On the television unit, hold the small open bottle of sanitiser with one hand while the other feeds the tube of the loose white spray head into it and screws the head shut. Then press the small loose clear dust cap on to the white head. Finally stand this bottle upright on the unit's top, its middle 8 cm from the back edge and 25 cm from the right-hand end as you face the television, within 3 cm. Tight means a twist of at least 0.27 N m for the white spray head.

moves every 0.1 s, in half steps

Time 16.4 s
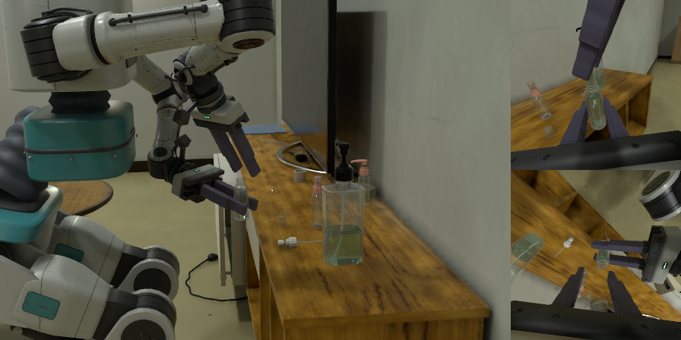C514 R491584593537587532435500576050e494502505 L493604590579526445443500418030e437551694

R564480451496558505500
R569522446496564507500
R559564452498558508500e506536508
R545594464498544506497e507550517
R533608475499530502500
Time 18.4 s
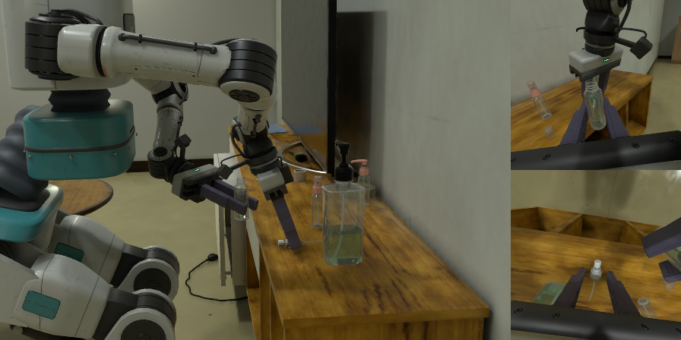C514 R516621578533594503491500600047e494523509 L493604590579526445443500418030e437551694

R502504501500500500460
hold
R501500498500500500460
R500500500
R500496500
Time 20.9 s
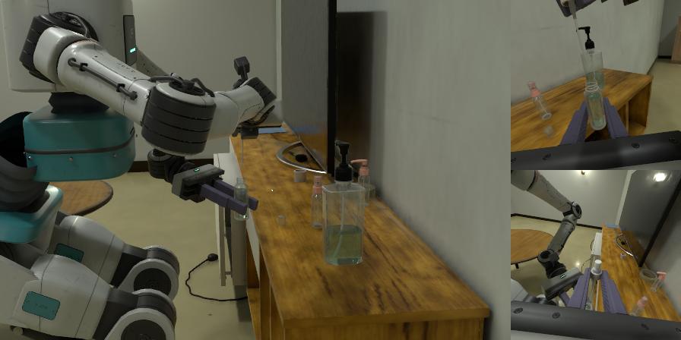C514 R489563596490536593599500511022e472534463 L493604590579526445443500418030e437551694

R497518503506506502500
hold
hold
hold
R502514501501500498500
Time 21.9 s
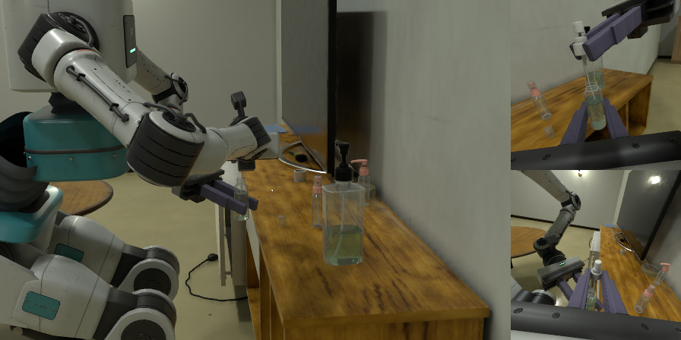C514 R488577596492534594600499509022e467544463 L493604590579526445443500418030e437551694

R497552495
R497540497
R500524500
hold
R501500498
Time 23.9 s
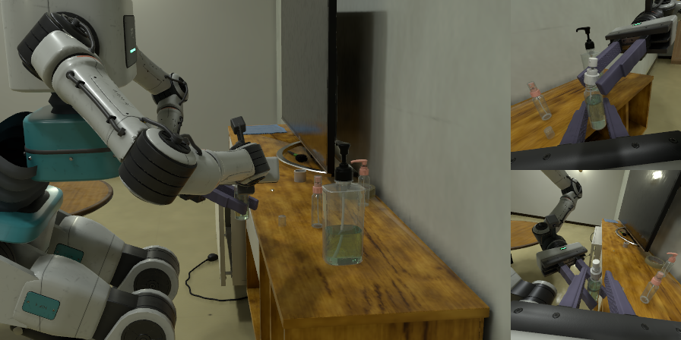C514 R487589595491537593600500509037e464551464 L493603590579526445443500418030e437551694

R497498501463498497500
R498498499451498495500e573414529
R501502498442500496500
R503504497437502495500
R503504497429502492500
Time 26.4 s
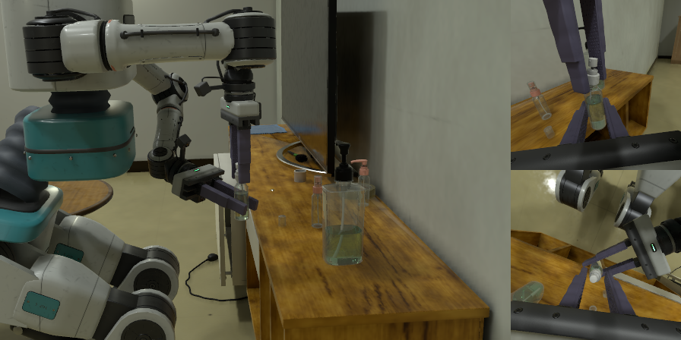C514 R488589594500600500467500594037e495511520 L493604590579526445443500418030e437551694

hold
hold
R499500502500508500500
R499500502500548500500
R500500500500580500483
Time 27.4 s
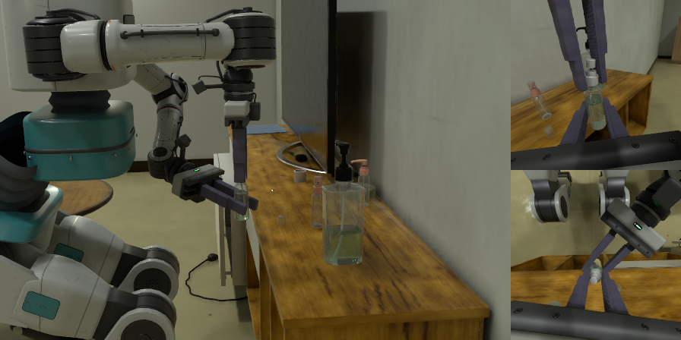C514 R488589594500600500509500600024e495511520 L493604590579526445443500418030e437551694

R500500500500500500504
hold
hold
hold
hold
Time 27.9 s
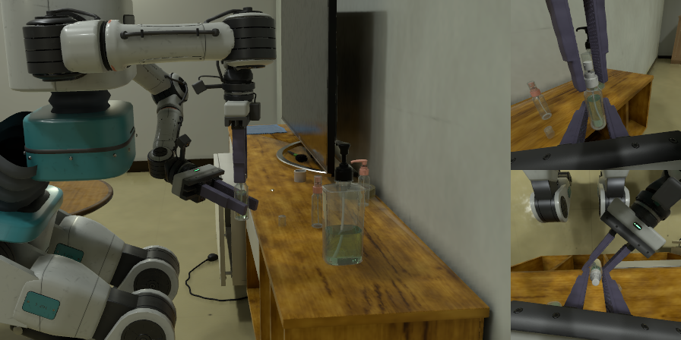C514 R488589594500600500509500600028e495511520 L493604590579526445443500418030e437551694

hold
hold
R502502501
R502504501500500500488
hold
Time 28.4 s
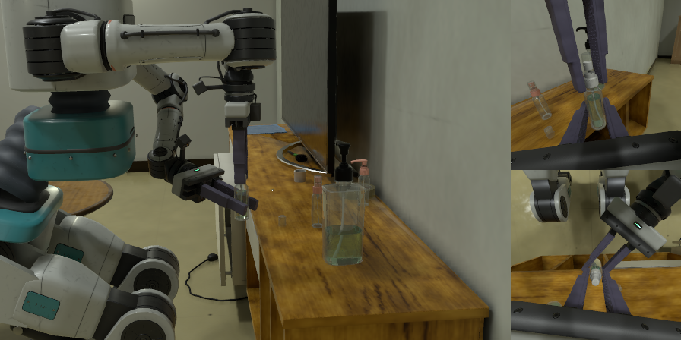C514 R488589594500600500509500600028e495511520 L493604590579526445443500418030e437551694

hold
hold
hold
R500502500500500500492
R500504500500508500500
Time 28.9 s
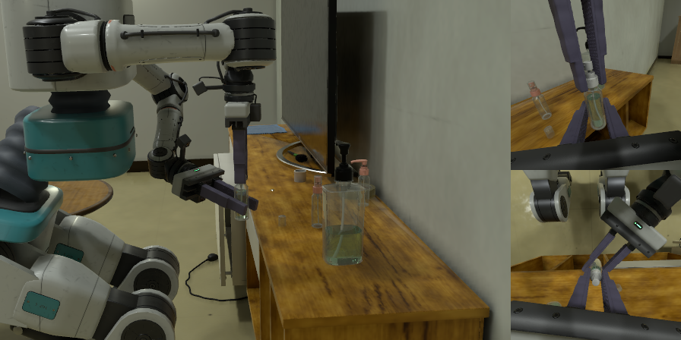C514 R488589594500600500509500600022e495512520 L493604590579526445443500418030e437551694

R500504500500546500500e500498500
R500504500500586500500
R500502500500606500500
R500502500500610500500
R500502500500610500500
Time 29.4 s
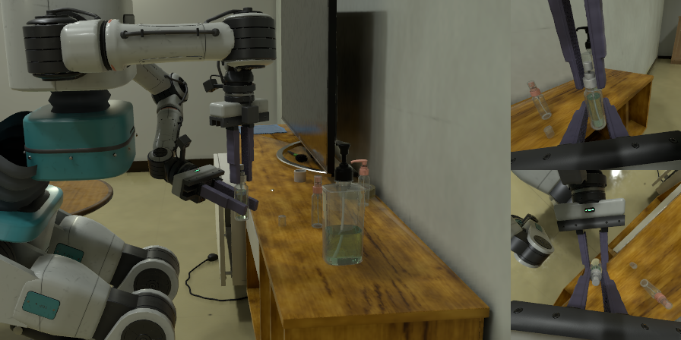C514 R488590594500600500581500558022e495511520 L493604590579526445443500418030e437551694

R500502500500608500500e499492502
R500502500500608500500
R500502500500610500500
R500502500500610500500
R500502500498608499500
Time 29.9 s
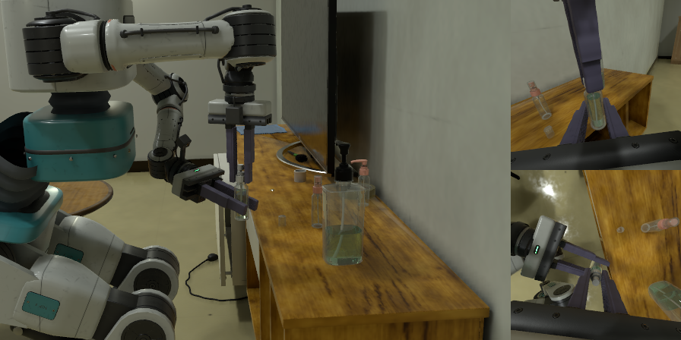C514 R488590594500600500595500469022e495510520 L493604590579526445443500418030e437551694

R500502500498608499500
R500502500500608500500
R500502500500608500500
R500502500498608499500
R500502500498608499500
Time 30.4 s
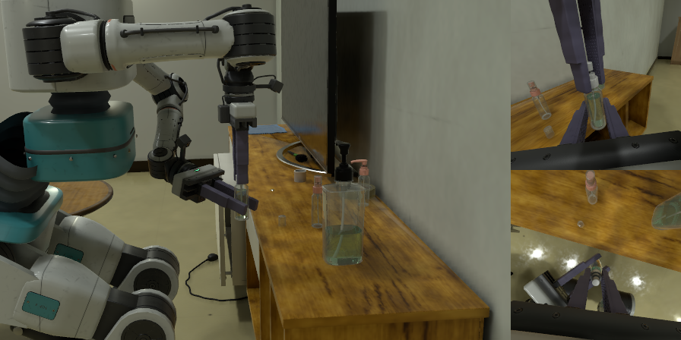C514 R488590594500600500522500402022e495510520 L493604590579526445443500418030e437551694

R500502500500610500500
R500502500500610500500
R500502500498608499500
R500500500498608499500
R500502500499600502500
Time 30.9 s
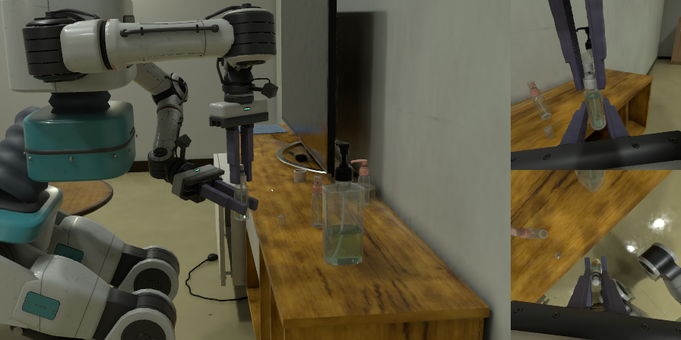C514 R488590594500600500421500439022e495510520 L493604590579526445443500418030e437551694

R500502500499562502500
R500500500500522500500
R500500500
hold
R500502500499500502515
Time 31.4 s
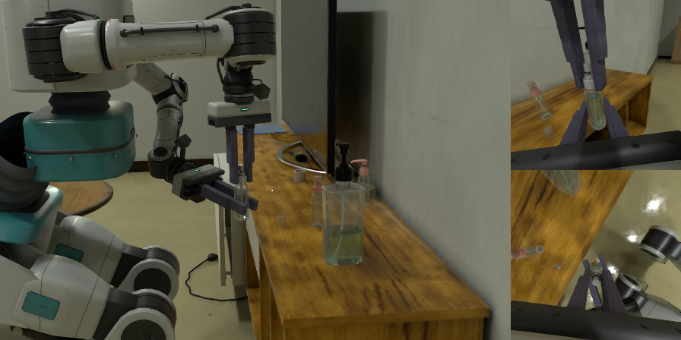C514 R488590594500600500411500455022e495510520 L493604590579526445443500418030e437551694

hold
R500500500
hold
R500500500500492500500
R500500500500454500500
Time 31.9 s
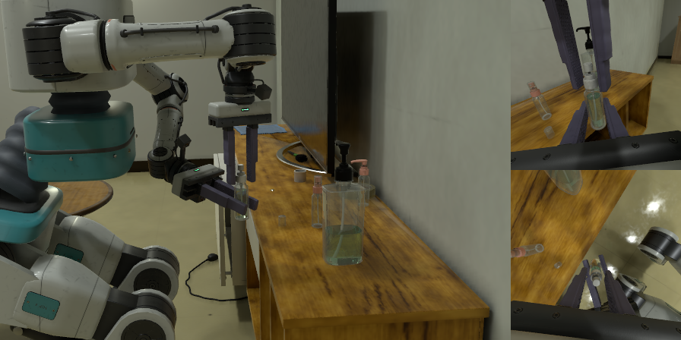C514 R488590594500600500412500453037e495510520 L493603590579526445443500418030e437551694

R500500500500414500500e499494502
R500500500500398500500
R500500500501396498500
R500500500501394498500
R500500500500394500500
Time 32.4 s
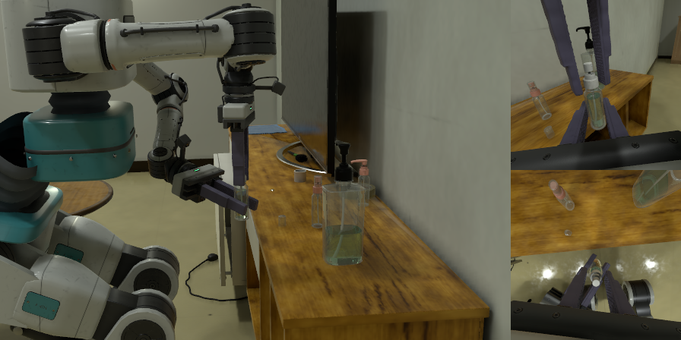C514 R488590594500600500495500400037e495510520 L493604590579526445443500418030e437551694

R500500500500394500500
R500500500500394500500
R500500500500396500500
R500500500500396500500
R500500500500394500500
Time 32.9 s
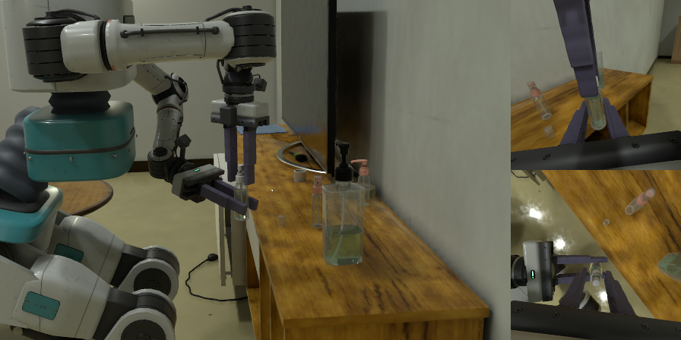C514 R488590594500600500582500442037e495511520 L493604590579526445443500418030e437551694

R500500500500394500500
R500500500500394500500
R500500500500394500500
R500500500500394500500
R500500500499394502500
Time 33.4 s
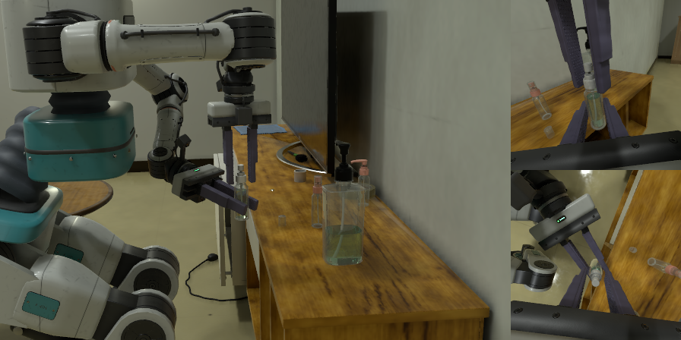C514 R488590594500600500592500539037e495511520 L493604590579526445443500418030e437551694

R500500500499396502500
R500500500500396500500
R500500500500394500500
R500500500500394500500
R500500500502394501500
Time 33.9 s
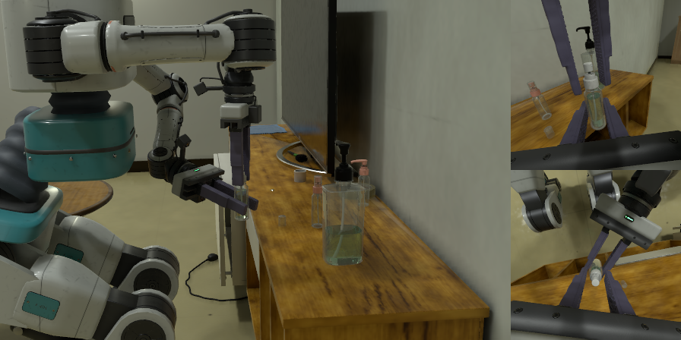C514 R488590594500600500516500599037e495512520 L493604590579526445443500418030e437551694

R500500500500394500500e500496500
R500500500500394500500
R500498500500394500500
R500500500500396500500
R500500500500396500500
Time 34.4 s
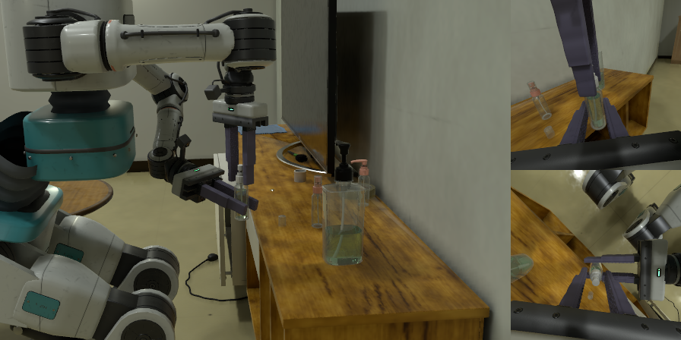C514 R488590594500600500425500566037e495512520 L493604590579526445443500418030e437551694

R500500500500394500500
R500500500500402500500
R500500500500440500500
R500500500500478500500
hold
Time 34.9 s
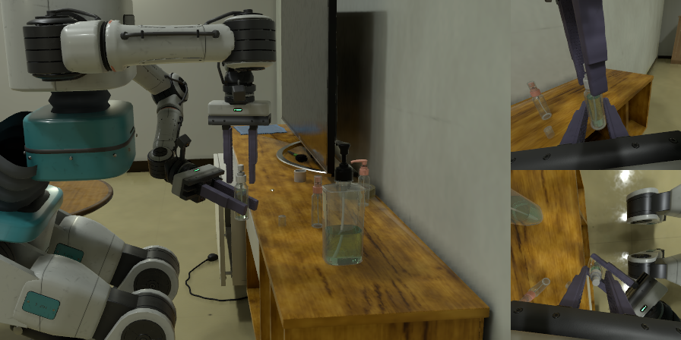C514 R488590594500600500401500514037e495512520 L493604590579526445443500418030e437551694

R500500500500500500479
hold
hold
hold
hold
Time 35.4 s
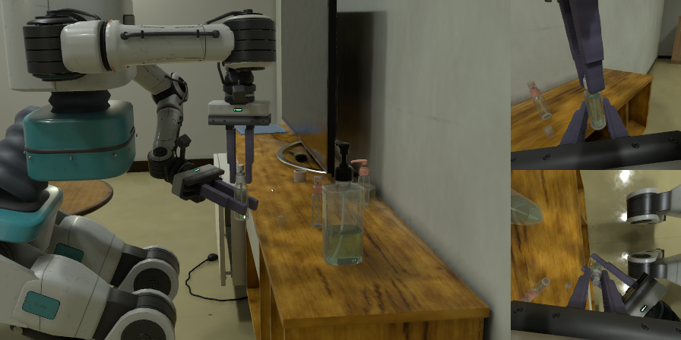C514 R488590594500600500401500514023e495512520 L493604590579526445443500418030e437551694

hold
R500500500500500500492
R500504500
R500506500500508500500
R500506500500548500500
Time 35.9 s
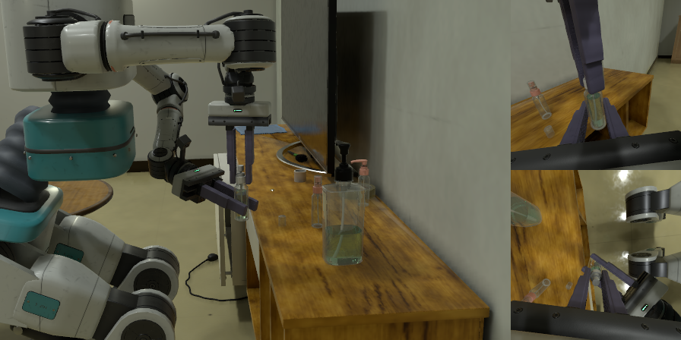C514 R488590594500600500402500521022e495512520 L493604590579526445443500418030e437551694

R500504500500588500500
R501502498498606499500
R500504500498610499500e499494502
R500504500500612500500
R500502500500612500500
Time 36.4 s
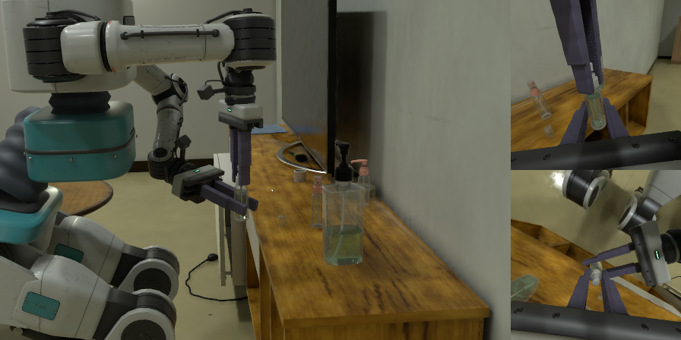C514 R488590594500600500465500594022e495512520 L493604590579526445443500418030e437552694

R500502500498610499500
R500504500498610499500
R500504500500612500500
R500504500500612500500
R500504500498610499500
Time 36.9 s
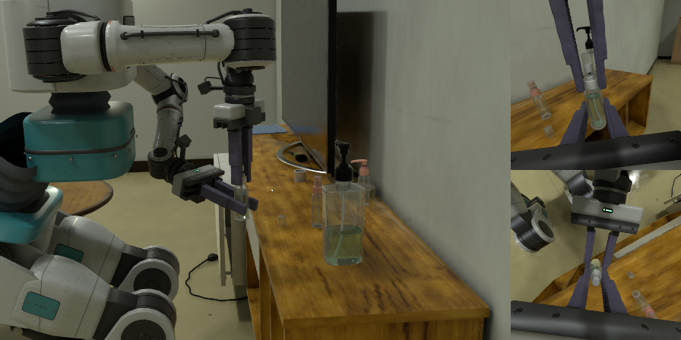C514 R488590594500600500564500577022e495512520 L493604590579526445443500418030e437551694

R500504500498610499500
R500504500500610500500
R500502500500610500500
R500502500500612500500
R500502500500612500500
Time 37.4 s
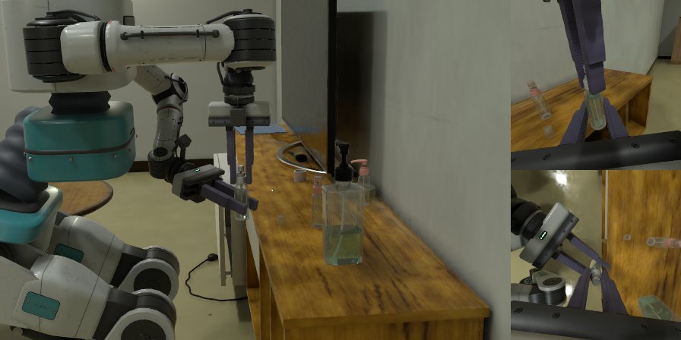C514 R488591594500600500599500483022e495512520 L493604590579526445443500418030e437551694

R500502500499610502500
R500502500499610502500e499494502
R500502500500610500500 Le507494498
R500502500498610499500
R500502500500610500500
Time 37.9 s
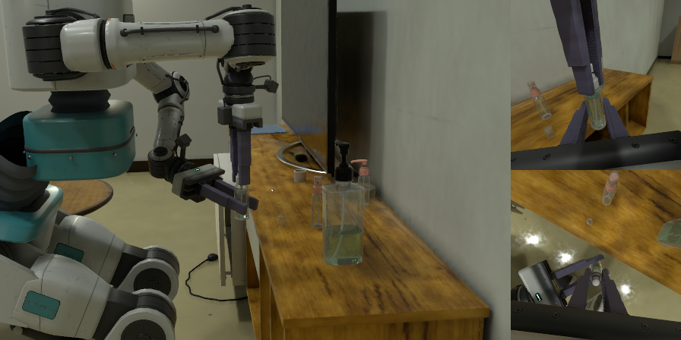C514 R488590594500600500544500410022e495510520 L493603590579526445443500418030e438550694

R500504500499610502500
R500502500499610502500
R500500500500608500500
R500500500500608500500
R500502500500602500500
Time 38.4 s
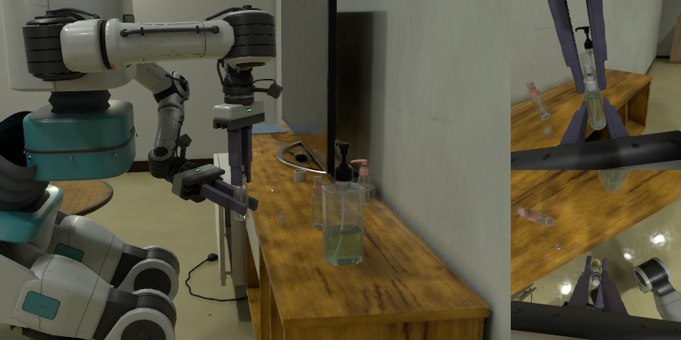C514 R488591594500600500438500422022e495510520 L493604590579526444442500419030e438550694

R502502501500566500500
R500500500500526500500
R499500502
hold
R499502502500504500516
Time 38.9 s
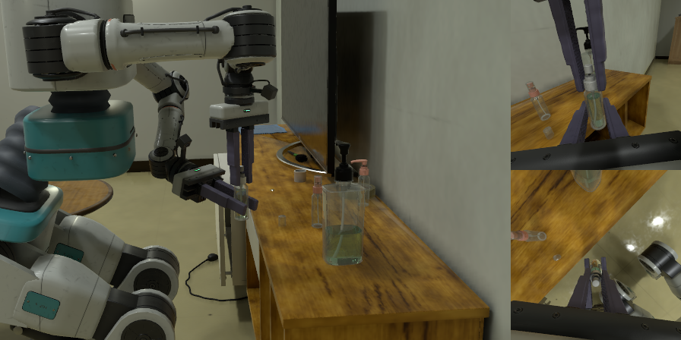C514 R488591594500600499424500435022e495510520 L493604590578526443441500419030e438550694

hold
hold
R500500500
R500494500
R500472500
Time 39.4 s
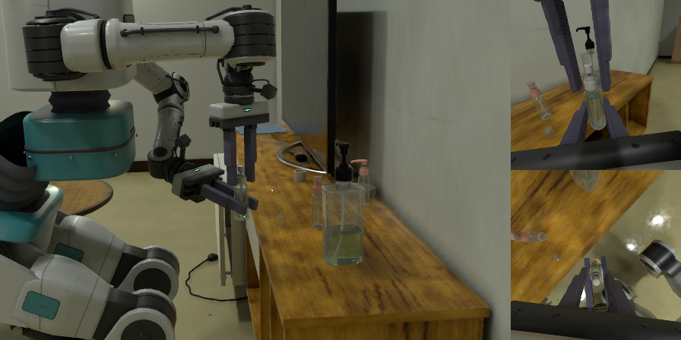C514 R488590594500600500423500436038e495510520 L493603590579526445443500418030e438551694

R502446501500498500500
R509420505498484499500
R515410511497466497500
R522426517495448494500
R528450524494434492500 L504502499
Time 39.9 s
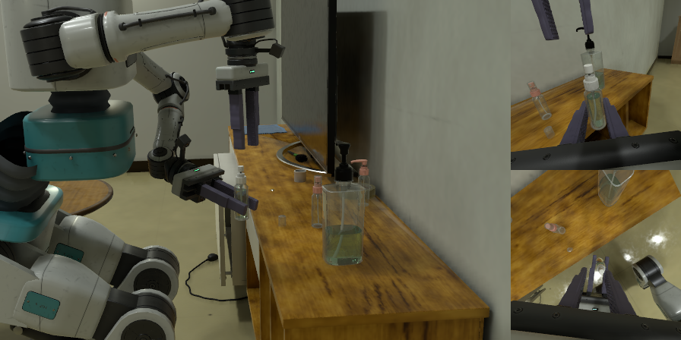C514 R492570597504600498447500415038e493500523 L493604590579526445443500418030e438551694

R531470527495430490500 L524510489500496500500
R531484527497430489500 L548518475500494500500
R531494527497430489500 L561524467500492500500
R533500529499428489503 L565526466500490500500
R533510529501428490500 L562530469501490503500e538528447
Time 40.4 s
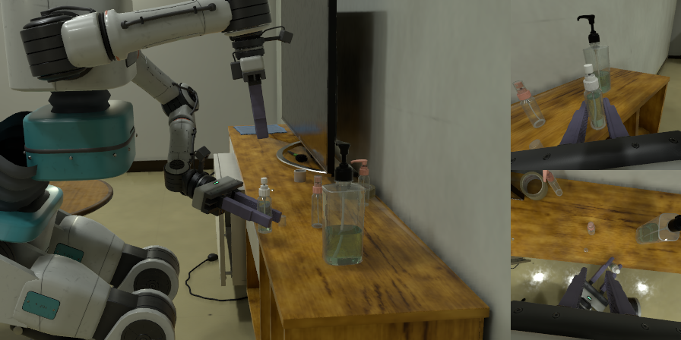C514 R501567605514599501512500401038e492498529 L508610583583526451449500414030e445557684

R531524529504430489500 L552534474501492503500e532522451
R528554530506432489500 L530532486500494500500e515518467
R524582529505436491500 L508528496500498500500
R520604523504446493500 L498516499
R515612517504458495500
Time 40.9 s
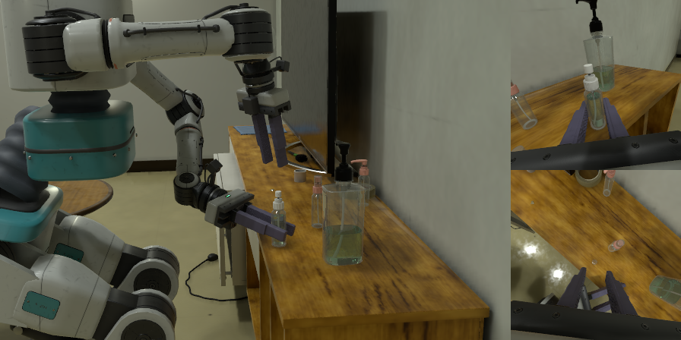C514 R508587612517597514565500424041e494510528 L513615580585526454452500412030e449561677

R514616515506466495500
R510608514505472497500
R506586506503484499500
R501558503
R500528500
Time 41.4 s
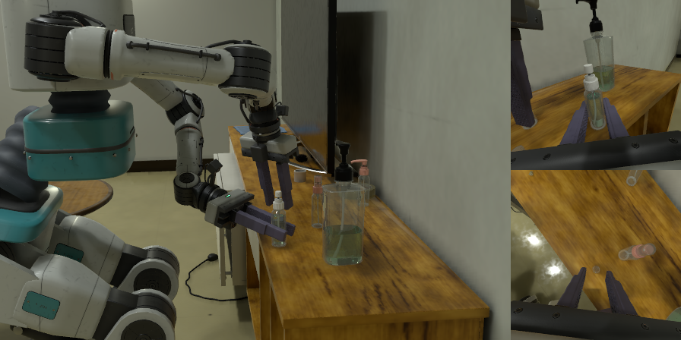C514 R510610614516597519577500436041e492524529 L513615580585526454452500412030e449561677

R500508500
hold
hold
R504520501
R507540504501500498500 L497504501
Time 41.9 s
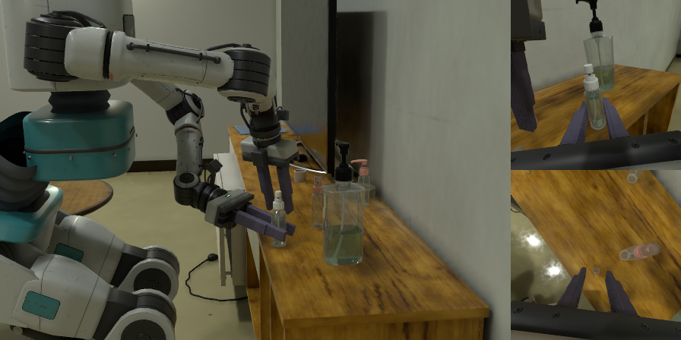C514 R510612614516597520577500436041e492526529 L513615580585526454452500412030e449561677

R506546506
R508536509502498501460
R503522505
R502506501500500500500
R500500500
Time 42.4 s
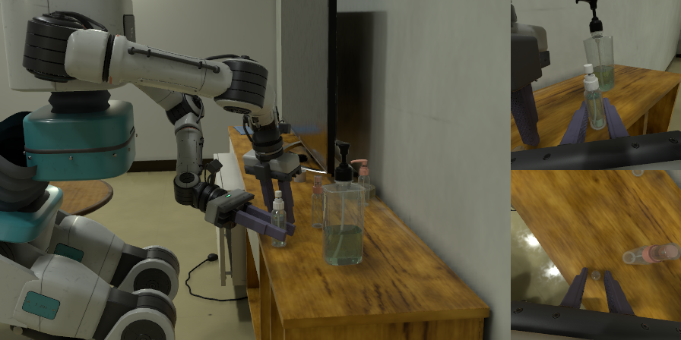C514 R511620616516597520577500436025e491531532 L513615580585526454452500412030e449561677

hold
hold
R500496500
R500474500
R501446498
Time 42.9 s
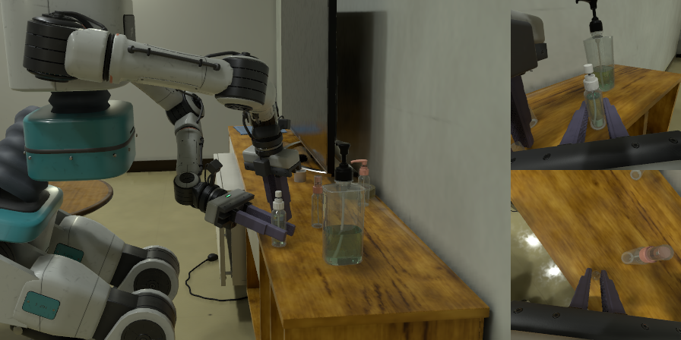C514 R511616616517597520577500436018e491530531 L513615580585526454452500412030e449561677

R500422494
R500408487
R497400476
R496400461
R495420436
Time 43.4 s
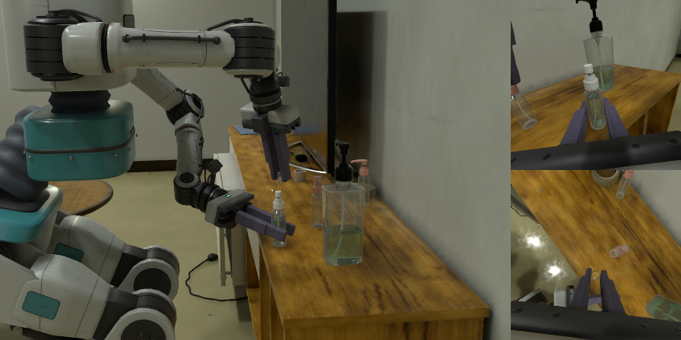C514 R511590608517596521577500436018e494515522 L513615580585526454452500412030e449561677

R492446412e503458411
R491472395
R489496394
R492518424
R496528459
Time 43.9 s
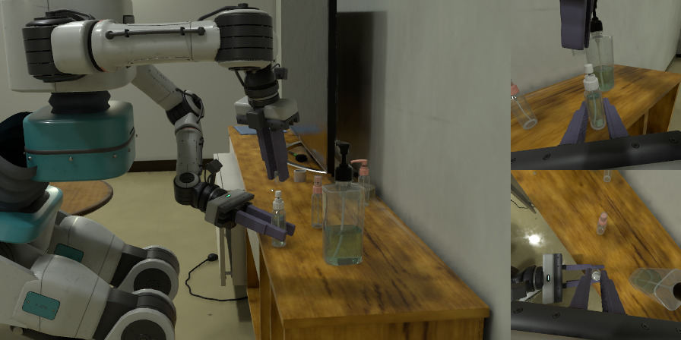C514 R508587585517596521577500436018e493510497 L513615580585526454452500412030e449561677

R499522483
hold
hold
hold
R500510500
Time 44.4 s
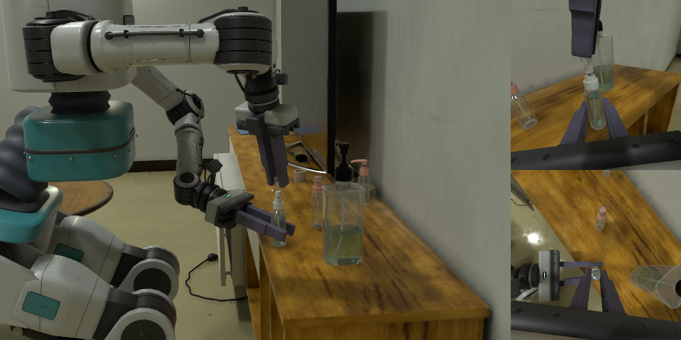C514 R508589583516597520577500436018e493511496 L513615580585526454452500412030e449561677

R503520499
R503522499501502498500
R500520500
R500522500500500500500
R500522500
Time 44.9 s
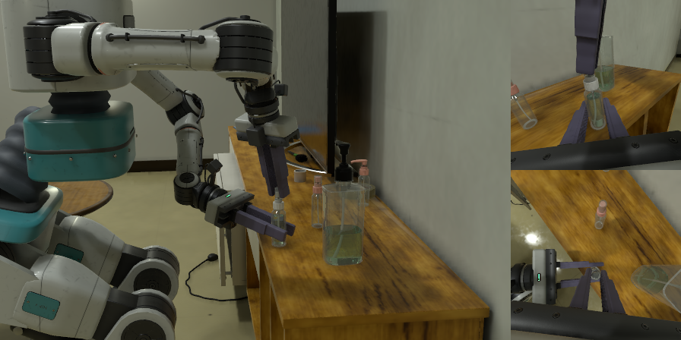C514 R508594583517596520577500436018e493514496 L513615580585526454452500412030e449561677

R500520500
R501526498
R499534497
R499540497
R501528498
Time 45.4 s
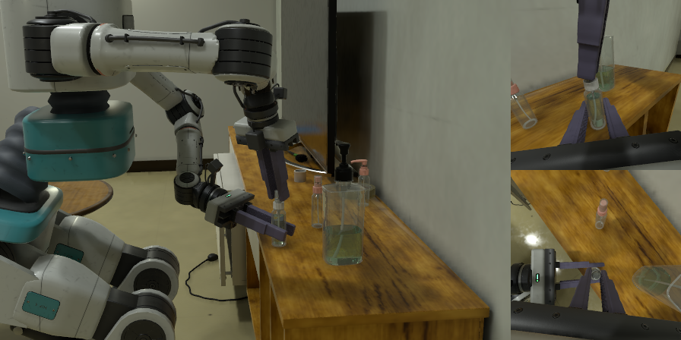C514 R508596583518596521577500436018e493516496 L513615580585526453452499412030e449561677

hold
hold
R501520498
R501512498
R501504498
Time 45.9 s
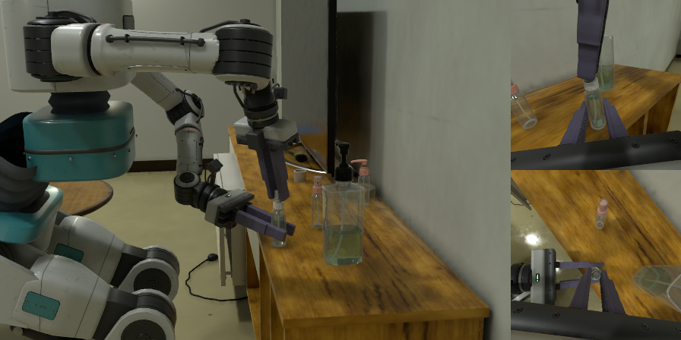C514 R508596583517596521577500436018e493516496 L513615580585526454452500412030e449561677

R501498498
hold
hold
R501498498 L497504501500500500534
hold
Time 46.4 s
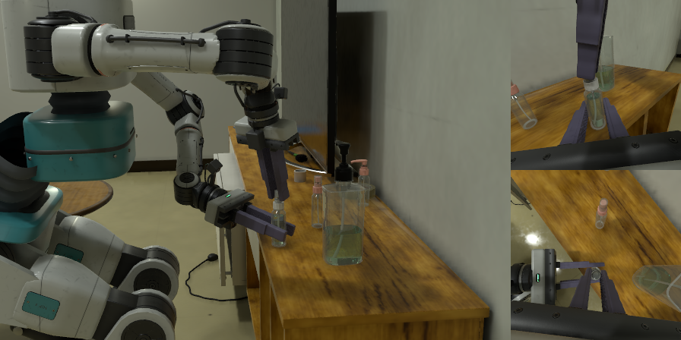C514 R508596583517596521577500436018e493516496 L513615580585526454452500412032e449562677

hold
hold
hold
hold
hold
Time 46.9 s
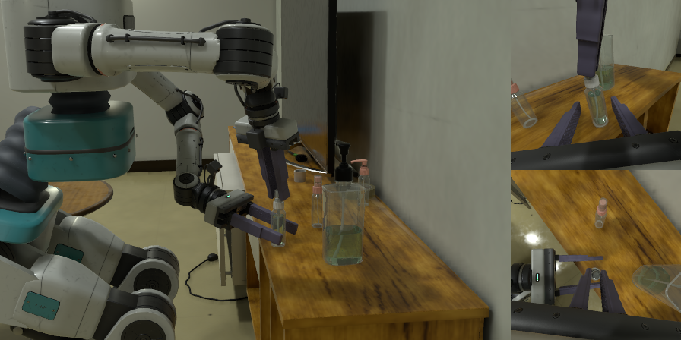C514 R508596583517597520577500436018e493515496 L513616580585526454452500412064e449562677

hold
R500484500 L490496505
R500458500e501470498 L472492514e494496506
R509436505500502500500 L457484522e481488528
R526426512500506500500 L449474528
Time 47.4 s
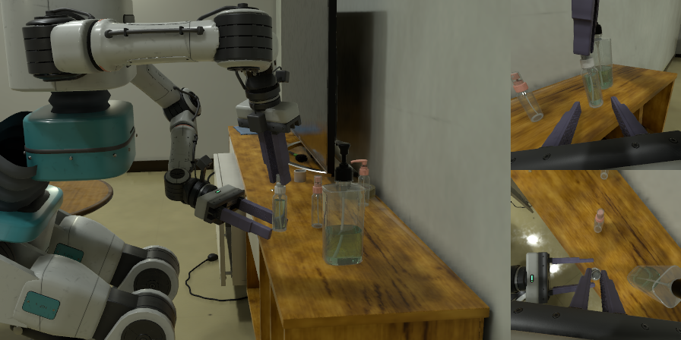C514 R510585584517596520576500435018e493510496 L506613584585526454452500412064e447560680

R547436523500514500500 L444468531
R573464536497522501500 L447464529
R595486532500528500500 L457468524
R605496514501532498500 L472476516
R607500494501536498500 L485488508
